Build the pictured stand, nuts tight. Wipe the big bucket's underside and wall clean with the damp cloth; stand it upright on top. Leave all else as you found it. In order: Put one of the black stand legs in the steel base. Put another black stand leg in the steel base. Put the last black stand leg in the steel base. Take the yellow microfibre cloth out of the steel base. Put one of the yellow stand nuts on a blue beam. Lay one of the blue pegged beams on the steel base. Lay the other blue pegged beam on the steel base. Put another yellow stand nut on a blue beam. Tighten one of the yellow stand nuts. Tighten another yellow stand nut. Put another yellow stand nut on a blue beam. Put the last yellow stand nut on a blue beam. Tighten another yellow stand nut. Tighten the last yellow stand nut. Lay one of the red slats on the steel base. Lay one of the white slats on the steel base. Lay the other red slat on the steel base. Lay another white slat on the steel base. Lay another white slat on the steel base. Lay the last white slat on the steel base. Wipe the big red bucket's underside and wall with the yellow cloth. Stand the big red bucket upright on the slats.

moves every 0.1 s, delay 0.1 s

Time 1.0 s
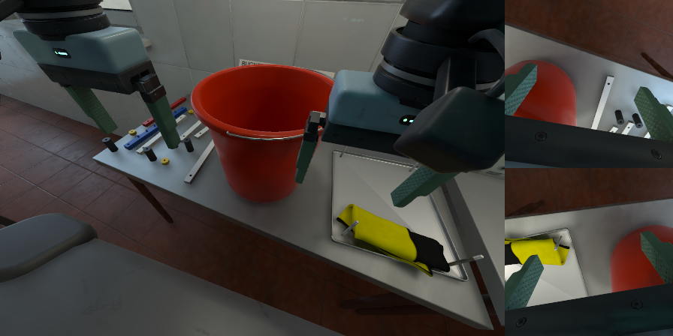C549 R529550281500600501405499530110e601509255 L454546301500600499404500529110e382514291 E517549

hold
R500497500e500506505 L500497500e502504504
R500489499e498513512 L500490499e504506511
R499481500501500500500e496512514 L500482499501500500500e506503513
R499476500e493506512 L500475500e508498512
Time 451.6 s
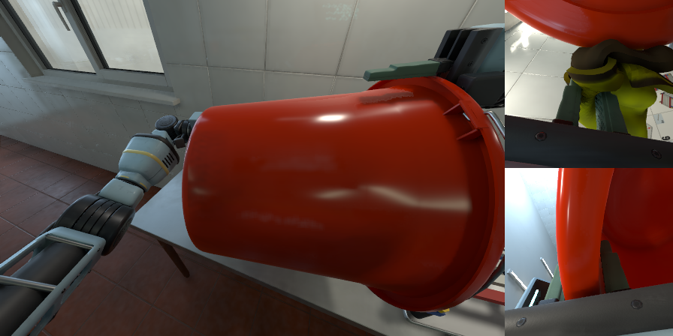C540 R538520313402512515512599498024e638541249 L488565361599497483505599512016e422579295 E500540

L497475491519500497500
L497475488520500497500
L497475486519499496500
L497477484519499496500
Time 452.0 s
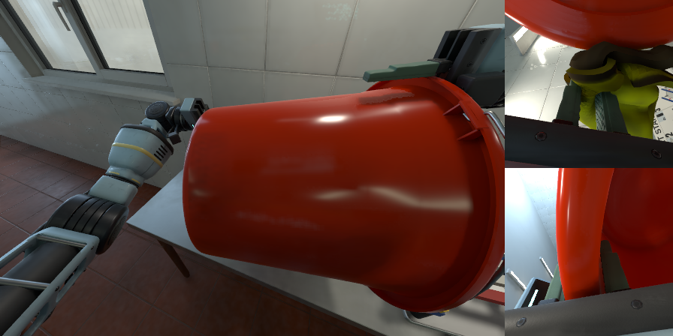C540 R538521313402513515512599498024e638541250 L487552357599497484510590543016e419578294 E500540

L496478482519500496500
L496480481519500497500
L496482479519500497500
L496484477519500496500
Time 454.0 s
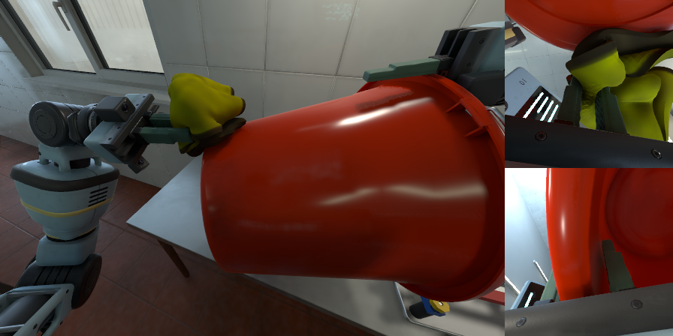C540 R538521313403516516516599499031e638540249 L477534305599496484514470594015e405601277 E500540

hold
hold
hold
hold
L501503500
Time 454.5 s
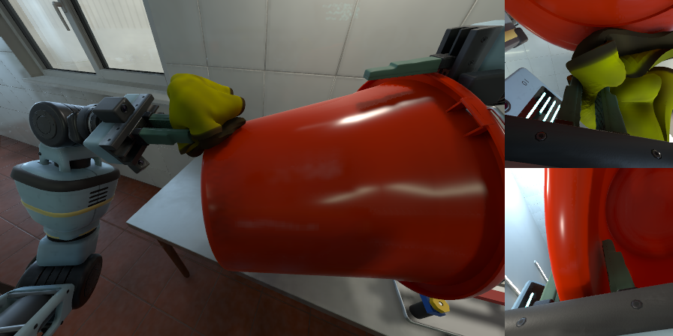C540 R538521313403516517516599499031e638540249 L477534305599496483515470594015e405601277 E500540

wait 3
R499495501500504507500 L501503496
R499495503500507507500 L501503492
R500495503500508507500 L501504490500500500500
R500496502500507506500 L500506491501500500500
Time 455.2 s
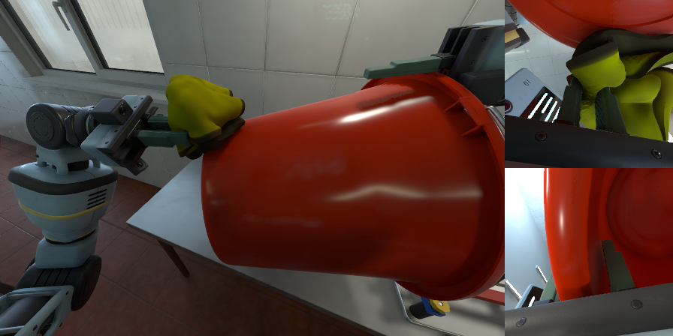C540 R538521314404515522515599499031e638540248 L477534303599496483515470594015e404601276 E500540

R500496503500507506500 L499508493507500499500
R500496503500506506500 L498510492515499498500
R499496501500503505500 L497513486519499497500
L497516480519499497500
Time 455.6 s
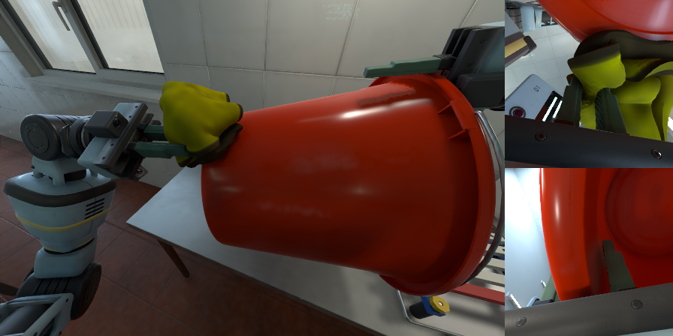C540 R539521315406514533514599497031e639540245 L476537300599496484513459590015e404605273 E500540

L497518479519499497500
L498519480519500497500
L499521482519500497500
L499522484519499497500
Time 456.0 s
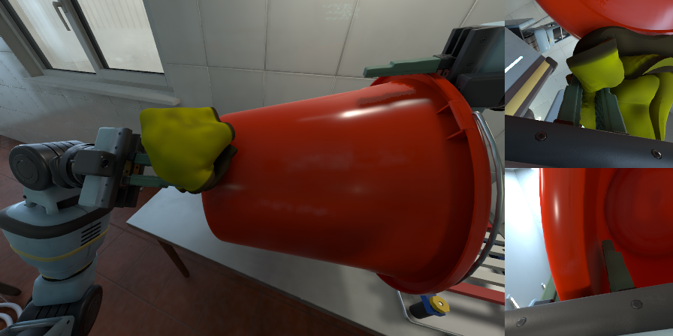C540 R539520316407514533514599497030e639540245 L475545291599496484510435575015e406613264 E500540

L498523486520499497500
L499525488520499498500
L500526490519499497500
R499497498499499505500 L500526492519499497500
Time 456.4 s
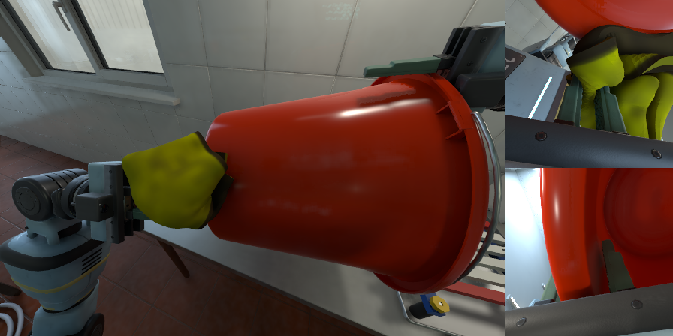C540 R539520316407514534514599498030e640540245 L474555285599496484505415553015e410622253 E500540

L500527494519499497500
L501527496519499498500
L501528499519499498500
L501530502520499497500
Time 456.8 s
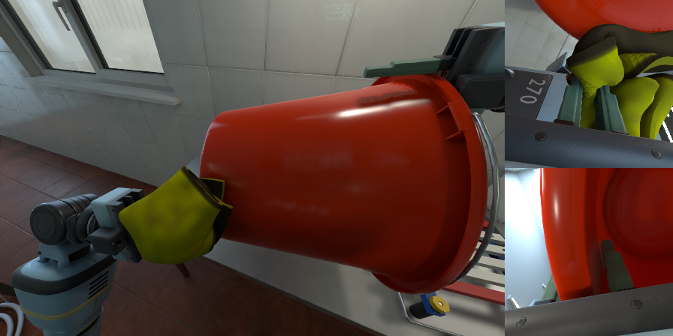C540 R539520316407513534513599498030e640540245 L475566282599496484500404527015e415628242 E500540

L502530504520499497500
L503530506519499497500
L503529509519499497500
L503529509518499497500
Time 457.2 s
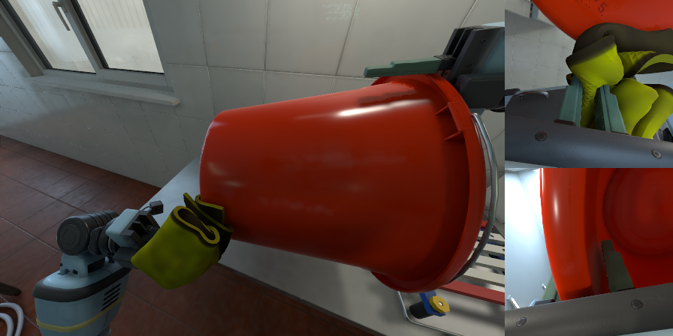C540 R539520316407513535513599498030e640540244 L475579283598496483495400498015e420631233 E500540

L499528505514499498500
L493525500508499499500
L481516497497499501500
L469508497487500503500
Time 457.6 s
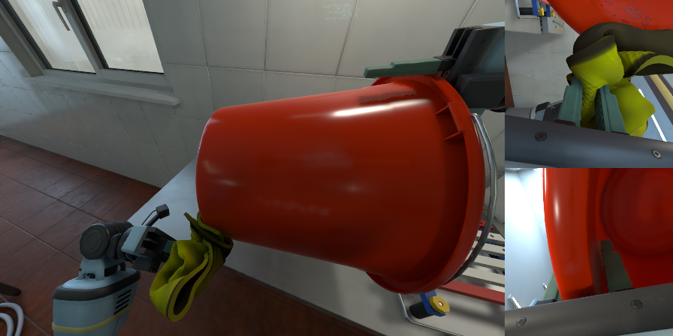C540 R539520315407513534513599498028e640540245 L475590285598496483492402479014e423633227 E500540

L463501504483501503500
L461497512482501503500
L466496514484501503500
L473497511487501502500e475490508
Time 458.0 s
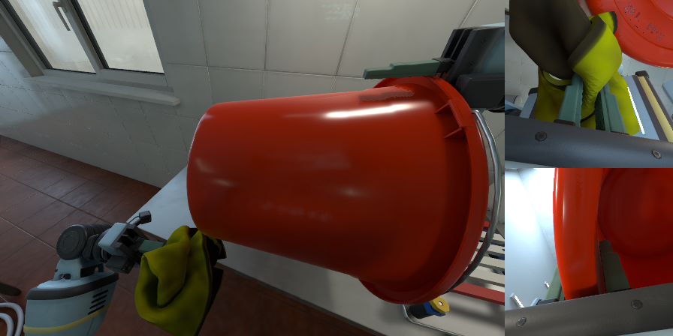C540 R538520315406513533512599497025e640540245 L459593286599496484497400501014e412630227 E500540

L484498506492500501500e483493503
L495499501497500500500e493497500
hold
hold
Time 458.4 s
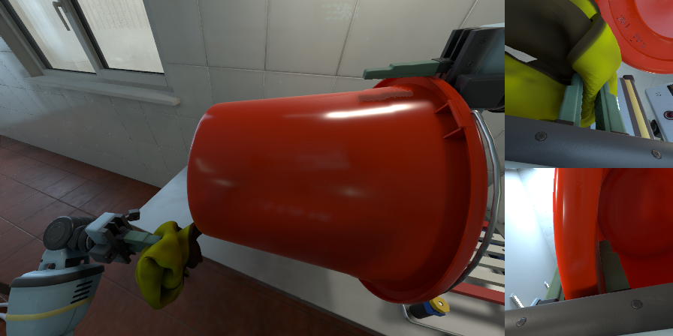C540 R538520315406513533512599497025e640540245 L451592290599496484499401514014e404627229 E500540

hold
hold
hold
R500496498
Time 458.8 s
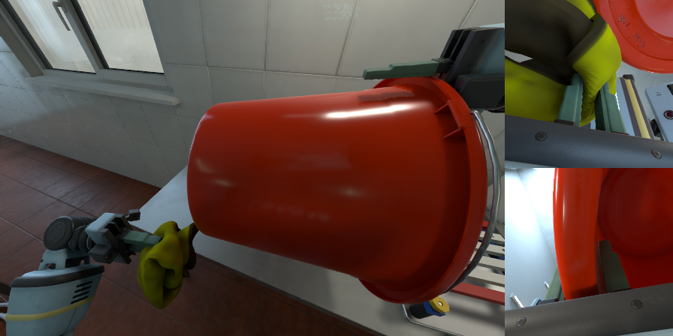C540 R538520315406513533512599497025e640540245 L451592289599496483498401514014e404627229 E500540

hold
hold
L500500500
hold
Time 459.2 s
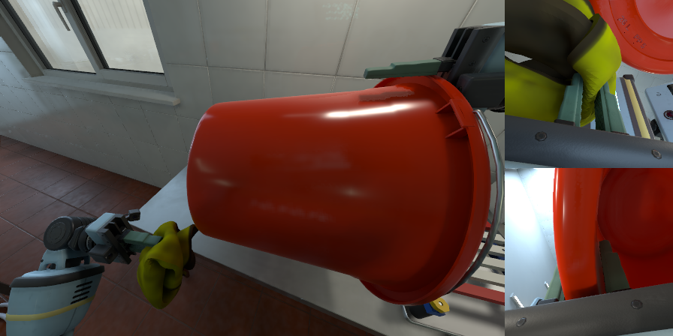C540 R538520315406513533512599497025e640540245 L451592289599496483498401514014e404627229 E500540

hold
hold
hold
hold
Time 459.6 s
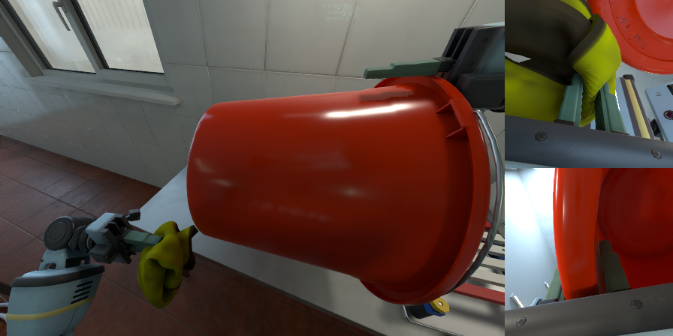C540 R538520315406513533512599497025e640540245 L451592290599496483498401514014e404627229 E500540

hold
hold
hold
hold
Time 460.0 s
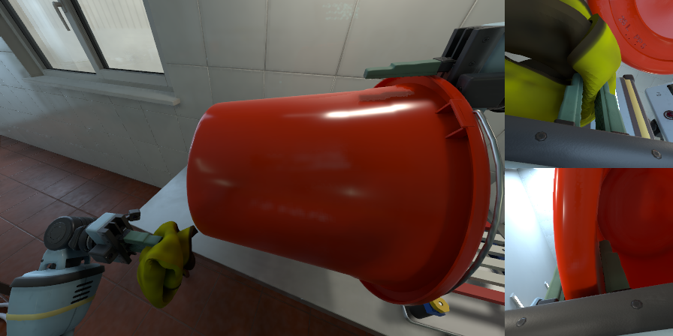C540 R538520315406513533512599497025e640540245 L451592290599496483498401514014e404627229 E500540

hold
hold
hold
hold
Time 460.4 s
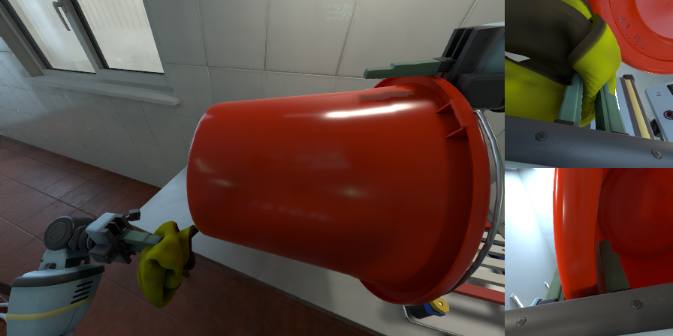C540 R538520315406513533512599497025e640540245 L451592290599496483498401514014e404627229 E500540

hold
hold
hold
hold
